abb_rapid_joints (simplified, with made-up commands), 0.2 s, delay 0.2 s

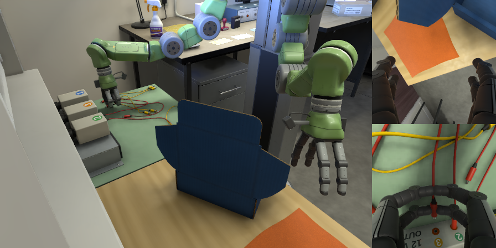R joints 20 18 36 43 146 128 27, 564 -319 25, -1 22 -98, 2 98 22, 0, tips 18 -5 129, 18 4 129, -18 10 128, -18 -10 128. L joints 50 -28 73 81 129 136 137, 350 519 172, 22 26 -94, -48 -81 -34, 126, tips 18 74 147, 18 -74 147, -18 -74 147, -18 74 147. Torso joints 668. Base. Camera 838 743 619, -44 -71 -55, -84 54 -2
T_ROB_R: MoveAbsJ [20.0,18.0,36.5,43.2,146.1,128.1,27.3], v10, fine, tool0;
T_ROB_R: g_MoveTo 0.0;
T_ROB_R: Set_thumb [18.1,-4.8,128.9];
T_ROB_R: Set_index [18.4,4.5,128.9];
T_ROB_R: Set_middle [-18.4,9.8,128.4];
T_ROB_R: Set_ring [-18.4,-10.4,128.4];
T_ROB_L: MoveAbsJ [50.1,-27.6,73.3,81.4,128.6,136.5,137.3], v10, fine, tool0;
T_ROB_L: g_MoveTo 126.1;
T_ROB_L: Set_thumb [18.4,74.0,146.6];
T_ROB_L: Set_index [18.4,-74.1,146.5];
T_ROB_L: Set_middle [-18.4,-74.1,146.5];
T_ROB_L: Set_ring [-18.4,74.1,146.5];
Set_torso [667.7];
Set_base [0.0,0.0,0.0];

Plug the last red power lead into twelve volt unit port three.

T_ROB_R: MoveAbsJ [20.3,34.5,22.3,32.9,156.0,119.0,30.2], v400, fine, tool0;
T_ROB_R: Set_thumb [18.3,11.5,115.7];
T_ROB_R: Set_index [18.4,-20.6,107.2];
T_ROB_R: Set_middle [-18.4,-16.2,108.9];
T_ROB_R: Set_ring [-18.4,15.8,108.6];
T_ROB_L: MoveAbsJ [50.2,-27.8,73.4,81.5,128.6,136.5,137.2], v10, fine, tool0;
